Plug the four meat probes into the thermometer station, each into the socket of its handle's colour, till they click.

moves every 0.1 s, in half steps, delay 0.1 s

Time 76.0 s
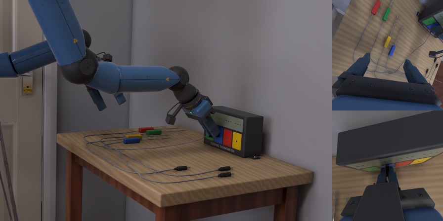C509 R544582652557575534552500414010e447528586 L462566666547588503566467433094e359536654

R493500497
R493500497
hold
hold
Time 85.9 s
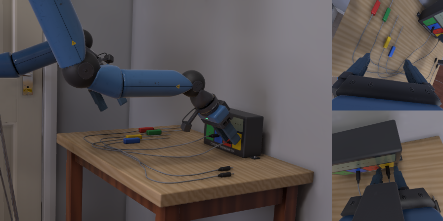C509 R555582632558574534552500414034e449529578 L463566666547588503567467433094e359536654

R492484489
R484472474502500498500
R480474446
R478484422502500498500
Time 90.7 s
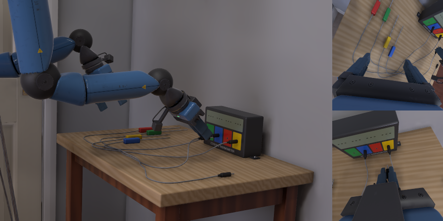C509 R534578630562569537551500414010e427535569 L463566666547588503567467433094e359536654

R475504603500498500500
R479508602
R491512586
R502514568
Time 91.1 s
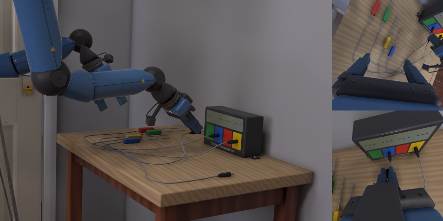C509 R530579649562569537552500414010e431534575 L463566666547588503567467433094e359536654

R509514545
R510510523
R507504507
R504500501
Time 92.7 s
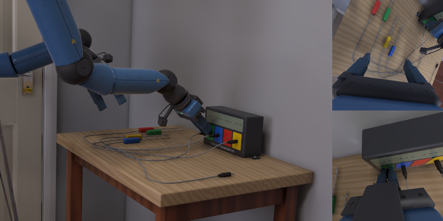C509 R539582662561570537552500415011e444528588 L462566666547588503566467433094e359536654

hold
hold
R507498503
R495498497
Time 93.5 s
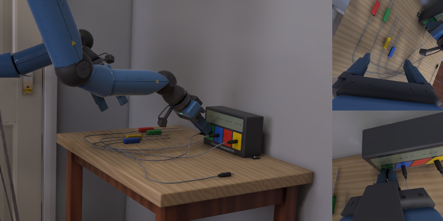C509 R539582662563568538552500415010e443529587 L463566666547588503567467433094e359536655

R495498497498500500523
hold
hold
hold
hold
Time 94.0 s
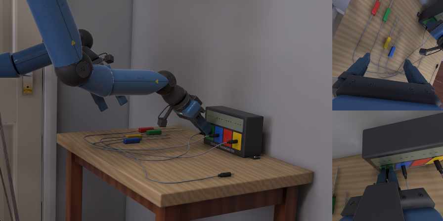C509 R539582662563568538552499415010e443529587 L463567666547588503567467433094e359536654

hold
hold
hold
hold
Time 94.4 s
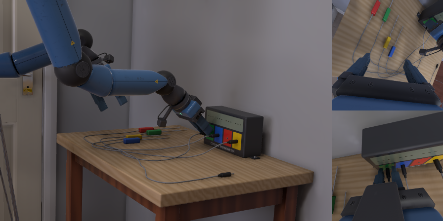C509 R538582661563568537552499415030e443529587 L463566666547588503567467433094e359536654

hold
hold
hold
hold
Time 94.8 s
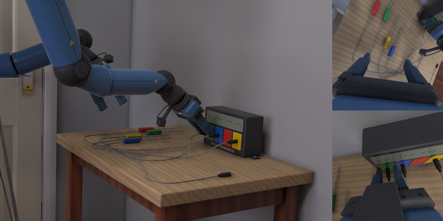C509 R538582661563568537552499415033e443529587 L463566666547588503567467433094e359536654

hold
R498498500500500500466
hold
R500500500
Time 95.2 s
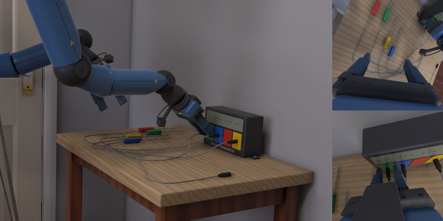C509 R538582662563568537552499415033e443529587 L463566666547588503567467433094e359536654

hold
hold
hold
hold
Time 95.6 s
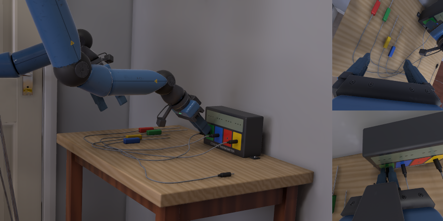C509 R538582662562569538552499415010e443529587 L463566666547588503567467433094e359536654

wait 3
R502498500
hold
hold
R509498503
R515498508500502502500
R520498511
R522500513
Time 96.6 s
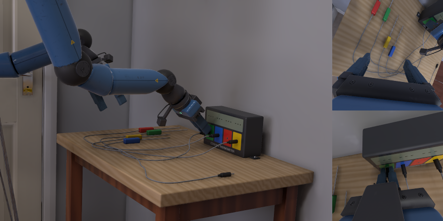C509 R539582662561570537552500414010e444528588 L462566666547588503566467433094e359536654

R526500514
R533500517
hold
R533498517503500493500
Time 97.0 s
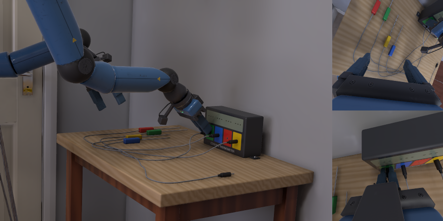C509 R539582662560571536552500414011e446527589 L461566665547588504566467433094e359536654

hold
hold
R513498506
R497498496
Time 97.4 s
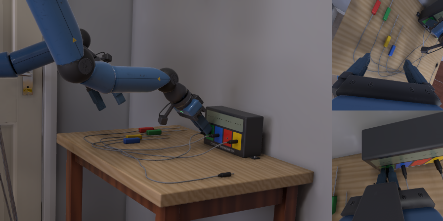C509 R539582662560571536552500414010e446527589 L461566666547588504566467433094e359536654

R495500497
R495500497
hold
hold
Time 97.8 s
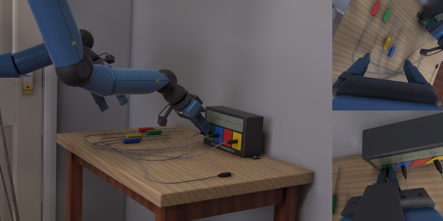C509 R539582662562569537552500414010e443529587 L463567667547588503567467433094e359536655

R495498497500500500523
R495498497
hold
R495498497
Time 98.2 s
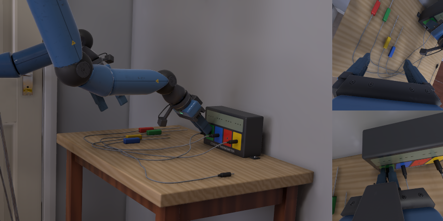C509 R539582662562569538552500415017e443529587 L463567666547588503567467433094e359536654

hold
hold
hold
hold
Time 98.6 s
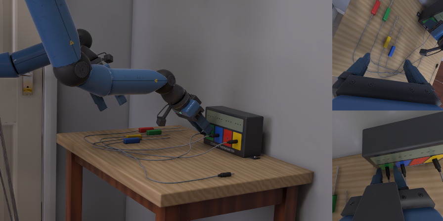C509 R538582661562569538552500414033e443529587 L462566666547588503566467433094e359536654

hold
hold
R494482485
R489468467500502500500
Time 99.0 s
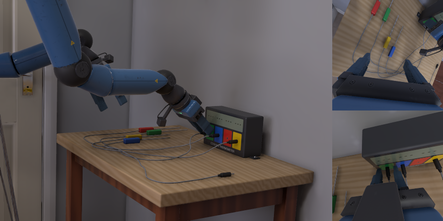C509 R538582661562569537552500414033e443529587 L463566666547588503567467433094e359536654

R492470436
R498474407500502500500
R504484394500504500500
R510496391500504500500
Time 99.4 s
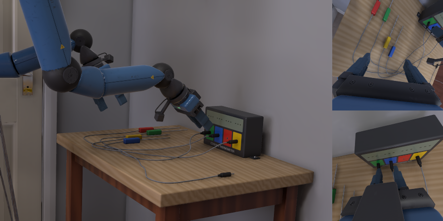C509 R537575645563569536550500414033e434534576 L463566666547588503566467433094e359536654

R513504391
R514506393498504500500
R514508393
R512510393500504500500
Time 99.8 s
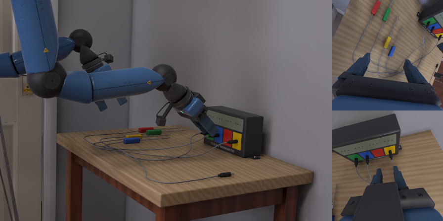C509 R539575624563569535549500413033e429535570 L463566666547588503566467433094e359536654

R512510393500504500500
R514512393500504500500
R514512393500504500500
R510512395498504500500
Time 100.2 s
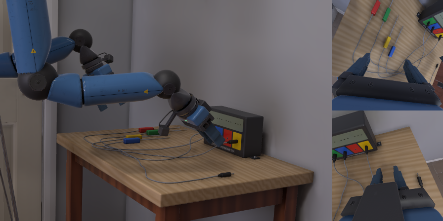C509 R541578600564569534547500412033e426536565 L462566666547588503566467433094e359536654

R508510410498504500500
R507510428
R505506451
R501502469
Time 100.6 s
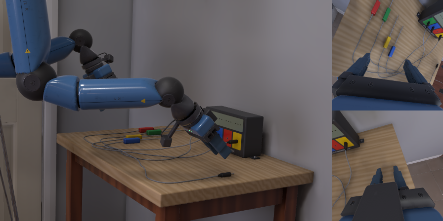C509 R543580580564569532545500411033e426536563 L463566666547588503566467433094e359536654

R502500486
R501500496
hold
hold
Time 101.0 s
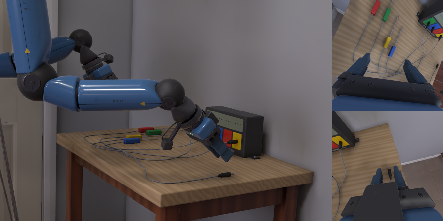C509 R544581576564570532545500411033e426536563 L463566666547588503567467433094e359536654

R504518501500498500500
R508536501
R508542501500496500500
R504540501
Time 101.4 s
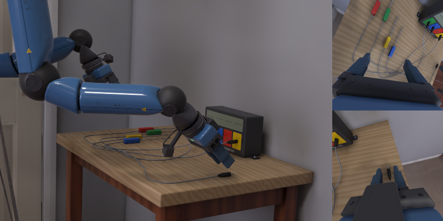C509 R545586576564570533546500411033e428535563 L462566666547588503567467433094e359536654

R502530502
R500518500
R498508500
hold
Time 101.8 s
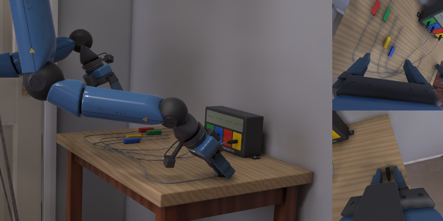C509 R545592576563570533547500412033e430535562 L463566666547588503567467433094e359536654

hold
R500498500500500500466
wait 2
R500500500
hold
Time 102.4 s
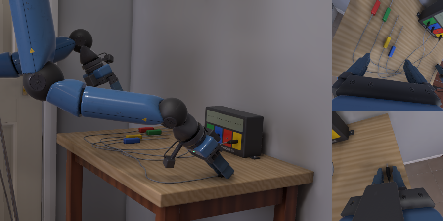C509 R545592576564570533547500412021e430535562 L463566666547588503567467433094e359536654

hold
hold
hold
R501480508
R501462520500498500500
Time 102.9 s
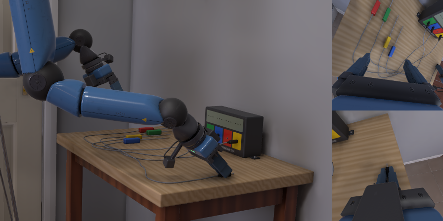C509 R545592576564570533547500412010e430535562 L463566666547588503567467433094e359536654

R493452546
R487452571500498500500
R483462588500496500500
R482472594502496500500
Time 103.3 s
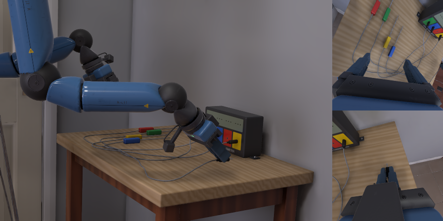C509 R544582586563570534548499412010e427536564 L463566666547588503567467433094e359536654

R482482596502496500500
R485490597
R489496599500496500500
R491500599
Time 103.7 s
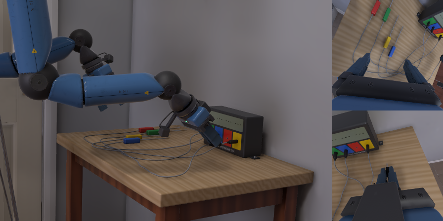C509 R540578607562570535550500413010e427536566 L463566666547588503567467433094e359536654

R497504598502498500500
R502510595502498500500
R510512579
R517514558
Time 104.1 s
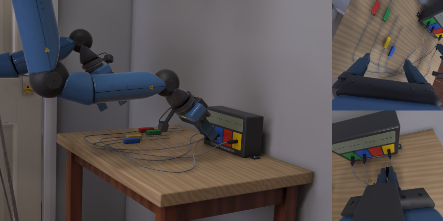C509 R540579629562569537551500414010e432534571 L463566666547588503567467433094e359536654

R520512537
R515508520
R509502507
R502500502
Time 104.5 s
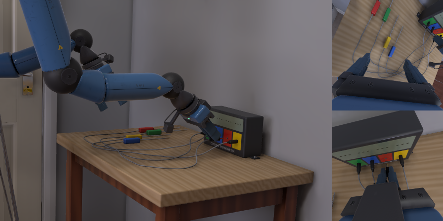C509 R544582638562569537551500414010e439532577 L463566666547588503567467433094e359536654

hold
hold
R507500503
R513500508
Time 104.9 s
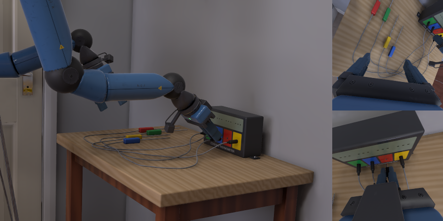C509 R544582639562569537551500414010e440532577 L462566666547588503567467433094e359536654

R518498509
R516498510500498500500
R516500510
R518498511
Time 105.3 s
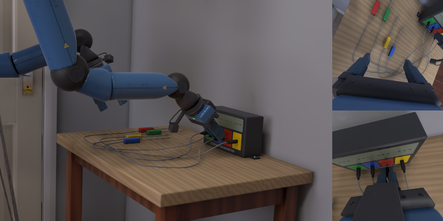C509 R548582641561569537552500415010e444531579 L463566666547588503567467433094e359536654

R523498515
R529498518
R533498519
R533498519
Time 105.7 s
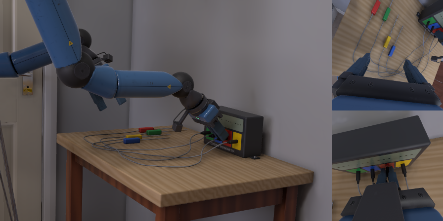C509 R551582642560571537552500415011e448528582 L462566666547588503566467433094e359536654

R531498517
hold
R529498516503500493500
hold
R526498514
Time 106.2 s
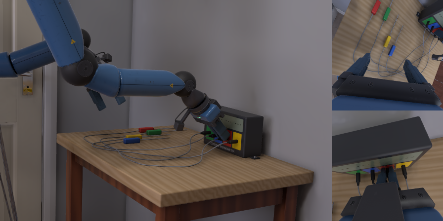C509 R551582642560572536552500415010e449528582 L461566666547588504566467433094e359536654

R511498506
R498498498
R493498497
hold
